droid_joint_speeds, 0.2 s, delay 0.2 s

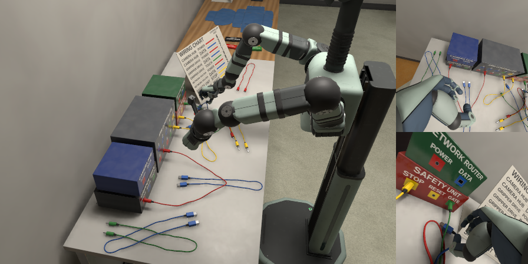R joints 114 -8 -9 101 12 28 42, 573 -274 862, 20 2 -98, 85 -51 16, 10, tips 15 23 90, 15 55 91, 5 37 62, -8 34 55. L joints 167 40 -8 98 5 -53 31, 478 315 1151, -11 -84 -52, -63 -34 69, 14, tips 14 -21 90, 14 -58 91, 5 -36 62, -8 -33 55. Torso joints 763. Base. Camera 292 1127 1867, 17 -74 -65, -98 -21 -1

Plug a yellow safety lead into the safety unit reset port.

[-0.23, 0.06, 0.13, -0.20, 0.43, 0.06, 0.53, 0.87, 0.000, 0.000, 0.000, 0.000, 0.000, 0.000, 0.000, 0.000, 0.000, -0.005, 0.000, 0.001, 0.00, 0.00, 0.00, 0.00, 0.00, 0.00, 0.00, 0.83, 0.000, 0.000, 0.000, 0.000, 0.000, 0.000, 0.000, 0.000, 0.000, 0.000, 0.000, 0.000, 0.000, 0.000, 0.000, 0.00]
